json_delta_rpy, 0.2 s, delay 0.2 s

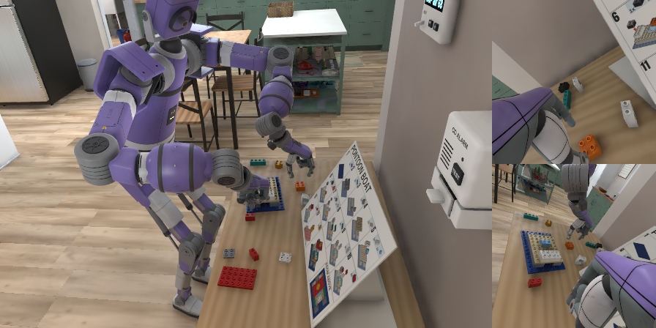R 455 -260 134, -7 3 -100, 35 94 0, 0, tips 21 44 80, 17 48 124, 6 43 74, -10 40 66. L 512 41 63, 0 0 -100, -91 -41 0, 29, tips 15 -17 125, 15 -77 126, 6 -43 74, -10 -40 66. Base. Camera 789 -979 761, -37 77 -52, 92 39 -7

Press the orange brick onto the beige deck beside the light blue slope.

{"left": {"position": {"x": -0.8, "y": -0.3, "z": -17.1}, "rotation": {"roll": -0.2, "pitch": -0.4, "yaw": 0.1}}}
